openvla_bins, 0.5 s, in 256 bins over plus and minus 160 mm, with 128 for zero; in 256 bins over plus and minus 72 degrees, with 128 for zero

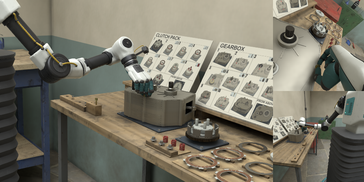R 33 25 1704, 6 95 31, 61 21 -76, 0, tips 17 36 106, 18 57 108, 6 45 63, -10 43 55, -22 42 50. Base. Camera 534, 3 -97 -23

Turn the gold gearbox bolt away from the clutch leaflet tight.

127 129 128 128 155 132 0 128 128 128 128 129 129 128 128 128 128 128 128 128 128 128 128 128 128
